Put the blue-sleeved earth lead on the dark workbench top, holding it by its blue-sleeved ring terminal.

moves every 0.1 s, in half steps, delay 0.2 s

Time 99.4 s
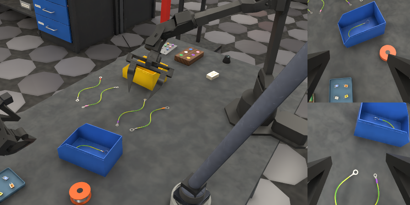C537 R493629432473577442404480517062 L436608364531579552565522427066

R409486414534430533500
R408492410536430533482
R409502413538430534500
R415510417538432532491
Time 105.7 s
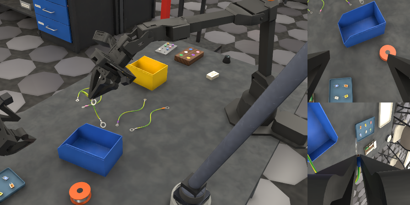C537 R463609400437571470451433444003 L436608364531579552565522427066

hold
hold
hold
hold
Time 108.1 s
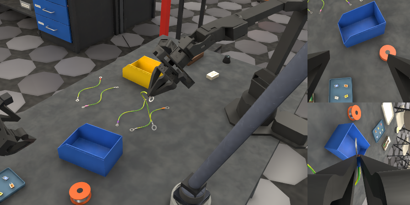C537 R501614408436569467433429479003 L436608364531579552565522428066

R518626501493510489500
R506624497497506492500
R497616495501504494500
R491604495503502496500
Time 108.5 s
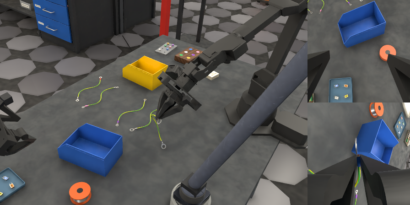C537 R507634409440573468426434489003 L436608364531579552565522428066

R487594494503502496500
R487580492
R485568492502500500500
R482556497502502502500
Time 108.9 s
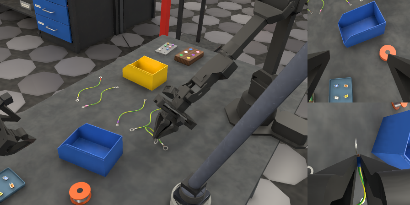C537 R506650408442575469423437490003 L436608364531579552565522428066

R480544501
R482530497497502504500
R482518496
R483506494
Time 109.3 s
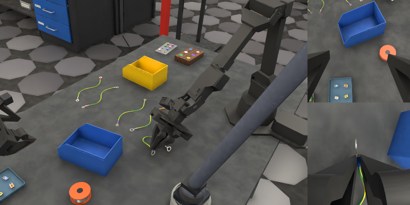C537 R504662408443577471423438489003 L436608364531579552565522428066

hold
hold
hold
hold
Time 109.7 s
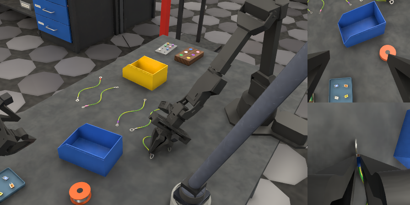C537 R504665408442576471423438490003 L436608364531579552565522428066

hold
hold
hold
R492488497
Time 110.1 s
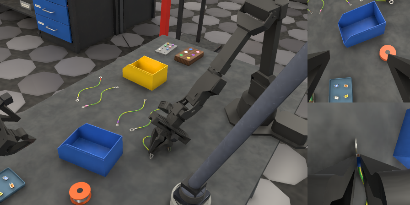C537 R503665408442576471423437490003 L436608364531579552565522428066

hold
hold
hold
hold
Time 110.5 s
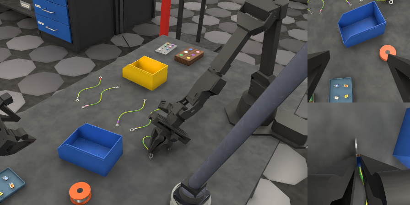C537 R503665408442576471423437490003 L436608364531579552565522428066

hold
hold
hold
R492488497499498504514
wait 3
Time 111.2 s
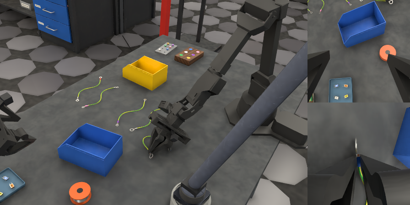C537 R503665408442576471423437490003 L436608364531579552565522428066

R502494498500500500504
R510482503
R519466509500500500523
R526442516
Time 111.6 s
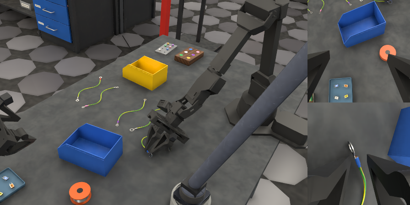C537 R502663408441575470424436490019 L436608364531579552565522428066

R529422520500502502535
R522396519497502504500
R515380520497504506519
R517374508
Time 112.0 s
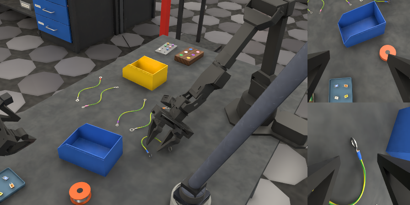C537 R506658409442576471423437489047 L436608364531579552565522428066

R516376504
R508386501
R504400501
R500426498497498506500
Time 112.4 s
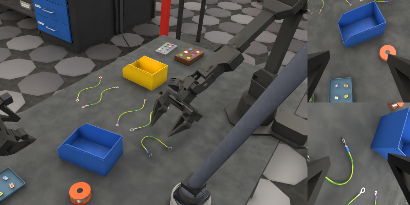C537 R510643412442576472422438491066 L436608364531579552565522428066

hold
R494464497
hold
hold
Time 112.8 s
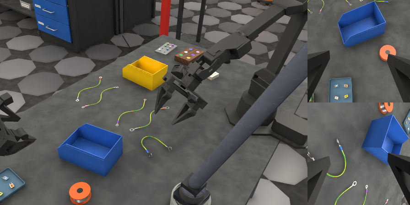C537 R512633413443577471422438490066 L436608364531579552565522428066

hold
hold
hold
hold
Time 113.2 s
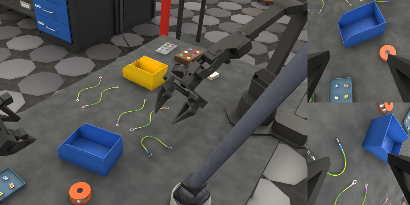C537 R512633412443577471422438490066 L436608364531579552565522428066

hold
hold
hold
hold
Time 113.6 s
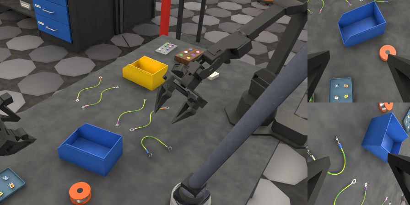C537 R512633413443577471422438490066 L436608364531579552565522428066

hold
hold
hold
hold
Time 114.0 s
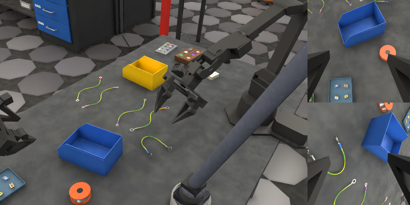C537 R512633413443577471422438490066 L436608364531579552565522428066

hold
hold
hold
hold
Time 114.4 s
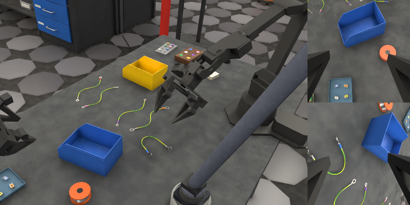C537 R512633413443577471422438490066 L436608364531579552565522428066

done
